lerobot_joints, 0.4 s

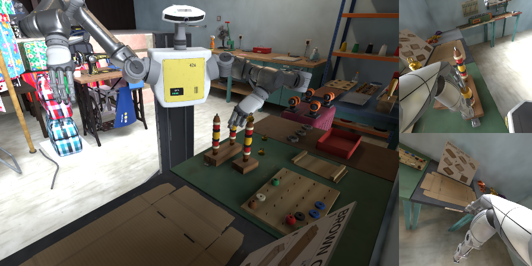R joints 29 147 -46 117 -33 34 162, 424 -473 1079, 0 0 -100, 100 0 0, 104, tips 9 -10 133, 25 112 135, 7 113 135, -11 113 131. L joints 58 63 -45 130 94 -61 27, 500 89 915, -29 -20 -93, -56 83 0, 20, tips 16 -26 122, 17 -76 124, 7 -49 68, -12 -47 60. Torso joints 582. Base. Camera 1252 -339 1305, -84 31 -44, 34 94 1
{"right_j1.pos": 29.5, "right_j2.pos": 146.9, "right_j3.pos": -45.9, "right_j4.pos": 116.9, "right_j5.pos": -32.5, "right_j6.pos": 34.1, "right_j7.pos": 162.3, "right_grip.pos": 100, "right_thumb_x.pos": 8.8, "right_thumb_y.pos": -10.0, "right_thumb_z.pos": 133.1, "right_index_x.pos": 24.9, "right_index_y.pos": 112.3, "right_index_z.pos": 134.9, "right_middle_x.pos": 6.5, "right_middle_y.pos": 112.7, "right_middle_z.pos": 135.3, "right_ring_x.pos": -11.4, "right_ring_y.pos": 113.1, "right_ring_z.pos": 131.3, "left_j1.pos": 58.1, "left_j2.pos": 62.8, "left_j3.pos": -45.0, "left_j4.pos": 130.5, "left_j5.pos": 93.7, "left_j6.pos": -61.0, "left_j7.pos": 27.1, "left_grip.pos": 19, "left_thumb_x.pos": 15.7, "left_thumb_y.pos": -26.4, "left_thumb_z.pos": 122.4, "left_index_x.pos": 17.1, "left_index_y.pos": -75.9, "left_index_z.pos": 123.5, "left_middle_x.pos": 7.1, "left_middle_y.pos": -48.8, "left_middle_z.pos": 67.7, "left_ring_x.pos": -11.5, "left_ring_y.pos": -46.6, "left_ring_z.pos": 60.4, "t1.pos": 581.8, "forward.pos": 0.0, "left.pos": 0.0, "turn_left.pos": 0.0}

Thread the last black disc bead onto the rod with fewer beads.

{"right_j1.pos": 29.4, "right_j2.pos": 146.9, "right_j3.pos": -45.9, "right_j4.pos": 116.9, "right_j5.pos": -32.5, "right_j6.pos": 34.1, "right_j7.pos": 162.3, "right_grip.pos": 100, "right_thumb_x.pos": 8.8, "right_thumb_y.pos": -9.9, "right_thumb_z.pos": 133.1, "right_index_x.pos": 24.9, "right_index_y.pos": 112.2, "right_index_z.pos": 134.9, "right_middle_x.pos": 6.5, "right_middle_y.pos": 112.7, "right_middle_z.pos": 135.4, "right_ring_x.pos": -11.4, "right_ring_y.pos": 113.0, "right_ring_z.pos": 131.4, "left_j1.pos": 58.1, "left_j2.pos": 63.1, "left_j3.pos": -44.6, "left_j4.pos": 128.8, "left_j5.pos": 95.1, "left_j6.pos": -61.3, "left_j7.pos": 25.0, "left_grip.pos": 20, "left_thumb_x.pos": 15.1, "left_thumb_y.pos": -24.7, "left_thumb_z.pos": 122.4, "left_index_x.pos": 16.8, "left_index_y.pos": -76.5, "left_index_z.pos": 123.4, "left_middle_x.pos": 7.1, "left_middle_y.pos": -46.6, "left_middle_z.pos": 79.2, "left_ring_x.pos": -10.5, "left_ring_y.pos": -44.6, "left_ring_z.pos": 69.8, "t1.pos": 581.8, "forward.pos": -0.1, "left.pos": -0.2, "turn_left.pos": 0.0}
